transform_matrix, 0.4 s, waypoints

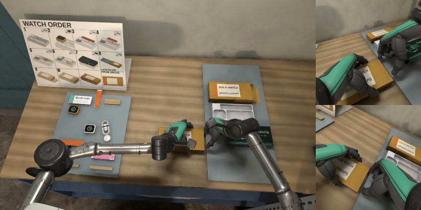R 506 -312 40, -33 30 -89, 94 10 -31, 34, tips 15 14 125, 13 82 125, 6 44 74, -10 40 66, -21 39 59. L 506 -245 28, -3 -48 -88, -100 7 0, 85, tips 15 7 124, 20 -93 126, 4 -92 126, -13 -91 122, -29 -98 106. Base. Camera 186 -154 907, 47 4 -88, 6 -100 -2
right matrix: 0.005 0.944 -0.330 0.506 0.948 0.101 0.302 -0.312 0.319 -0.314 -0.894 0.040; gripper: 0.034; thumb: 0.015 0.014 0.125; index: 0.013 0.082 0.125; middle: 0.006 0.044 0.074; ring: -0.010 0.040 0.066; little: -0.021 0.039 0.059
left matrix: -0.065 -0.997 -0.032 0.506 -0.875 0.072 -0.479 -0.245 0.480 -0.003 -0.877 0.028; gripper: 0.085; thumb: 0.015 0.007 0.124; index: 0.020 -0.093 0.126; middle: 0.004 -0.092 0.126; ring: -0.013 -0.091 0.122; little: -0.029 -0.098 0.106
base: 0.000 0.000 0.000

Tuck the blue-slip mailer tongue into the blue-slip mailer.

right matrix: 0.030 0.972 -0.233 0.507 0.944 0.049 0.326 -0.342 0.328 -0.230 -0.916 0.050; gripper: 0.033; index: 0.017 0.080 0.126; middle: 0.006 0.044 0.075; little: -0.021 0.040 0.059
left matrix: -0.064 -0.997 -0.045 0.504 -0.870 0.078 -0.488 -0.247 0.489 0.007 -0.872 0.026; gripper: 0.070; thumb: 0.015 -0.032 0.124; index: 0.021 -0.071 0.125; middle: 0.004 -0.081 0.124; ring: -0.012 -0.085 0.122; little: -0.029 -0.096 0.107
base: 0.000 0.000 -0.001
